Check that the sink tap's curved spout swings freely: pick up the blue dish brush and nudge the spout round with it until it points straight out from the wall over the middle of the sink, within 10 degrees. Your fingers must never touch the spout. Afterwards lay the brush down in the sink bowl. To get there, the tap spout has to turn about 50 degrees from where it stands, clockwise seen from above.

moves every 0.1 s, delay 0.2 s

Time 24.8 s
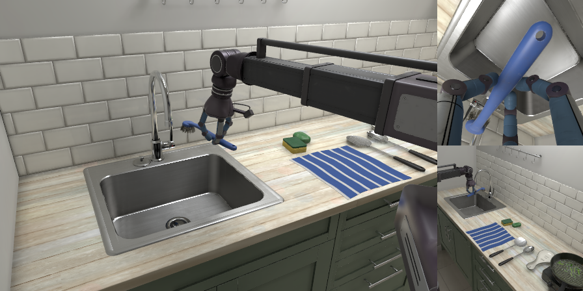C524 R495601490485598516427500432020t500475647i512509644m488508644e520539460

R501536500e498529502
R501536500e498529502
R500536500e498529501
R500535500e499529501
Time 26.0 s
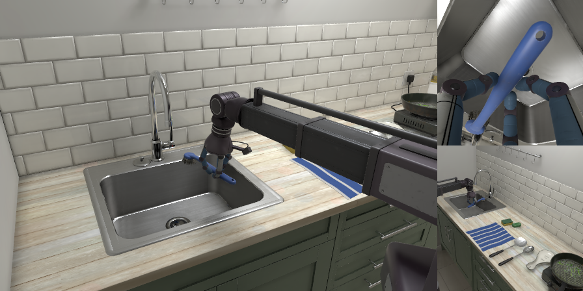C524 R495629490486598515427500432020t500475647i512509644m488508644e519569461

R501536500e499529501
R500536500e499529501
R500536500e499529501
R500535500e499529500
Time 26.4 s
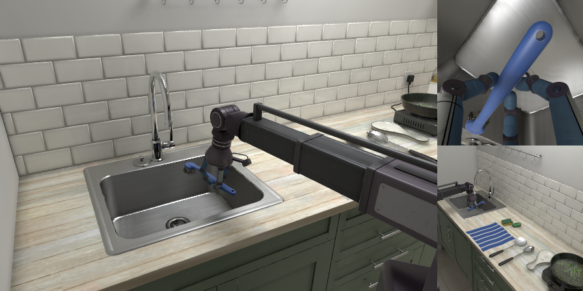C524 R496639490486598515427500432020t500475647i512509644m488508644e519579461

R500535500e499529500
R500534500e499529500
R500535500e499529500
R500535500e499529500
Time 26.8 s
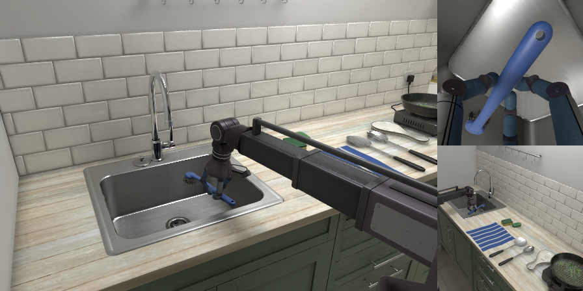C524 R496649490486598515427500432020t500475647i512509644m488508644e519589461

R500535500e499529500
R500535500e499529500
R500536500e499529500
R500535500e499529500
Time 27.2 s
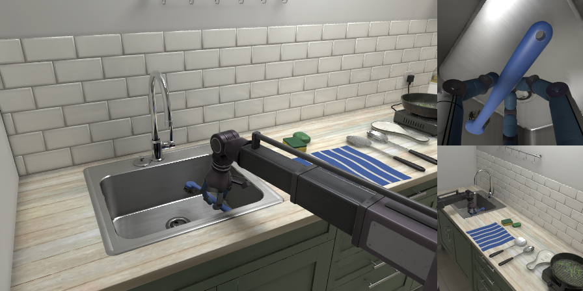C524 R495659490486598515427500432020t500475647i512509644m488508644e519599461

R500535500e499529500
R501534500e500529500
R501531500e501529499
R501526500e501527498
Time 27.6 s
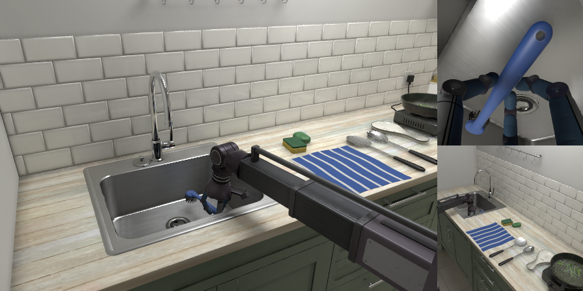C524 R496671490486598515427500432020t500475647i512509644m488508644e519609461

R500521500e501521498
R500514500e500514499
R500507500500500500500
hold
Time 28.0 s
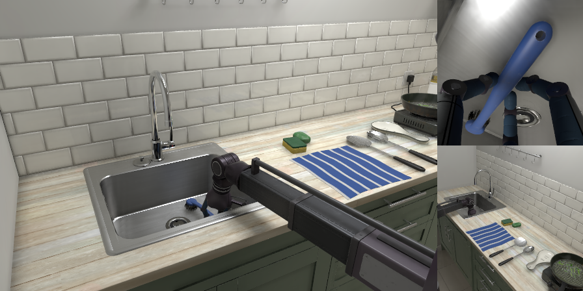C524 R496677490485598516427500432020t500475647i512509644m488508644e520617460

hold
Rt500522490i501490498m505489495
R500500500t500511496i500496499m502495498
Rt500499500i500499500m500499500
Ri501500500m498500500
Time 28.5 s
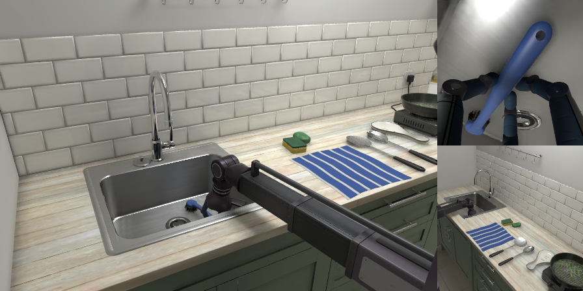C524 R496678490486598516427500432021t500475647i512509644m488509644e520618460

Rt500499500i502500500
Rt500499499i503501500m497500500
Rt500497499i504501500m496501500
Rt500492499i512506501m485507501
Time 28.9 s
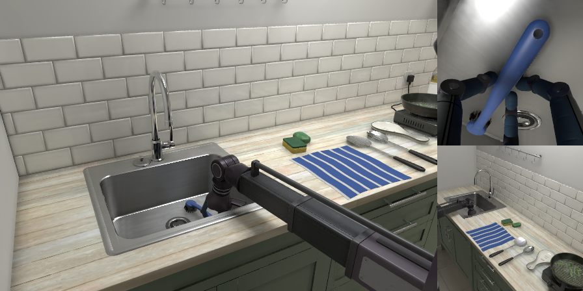C524 R496678490486598516427500432024t500472647i513510644m487509644e520618460

Rt500491499i513507502m483508501
Rt500495500i511506502m488506502
Rt500501500i507503501
Ri504501501
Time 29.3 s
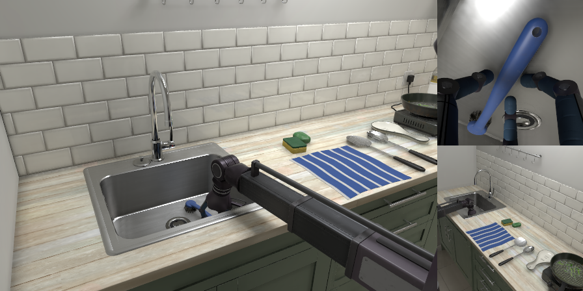C524 R496678490486598516427500432051t500463646i526516646m472516646e520618460

hold
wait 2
R500499500
R500495500e500495500
R500489500e500489500
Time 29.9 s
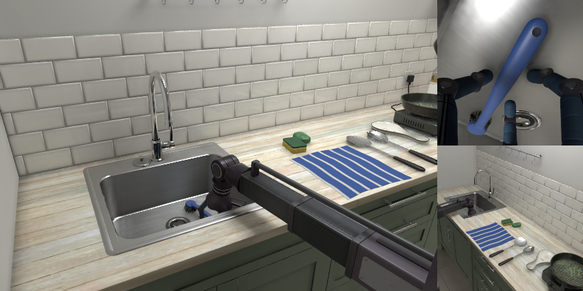C524 R496678490486598516427500432053t500465646i530517646m470517647e520618460

R500481500e500481500
R500474500e500476499
R500468500e501472499
R500463500e502471497
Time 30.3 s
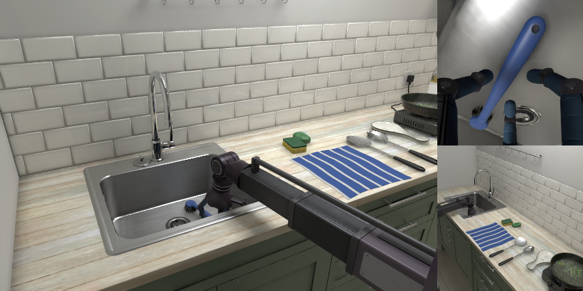C524 R496672490485598516427500432053t500465646i530517646m470517647e520613460

R500463500e502471497
R500465500e501471498
R500464500e500471499
R500464500e500471499
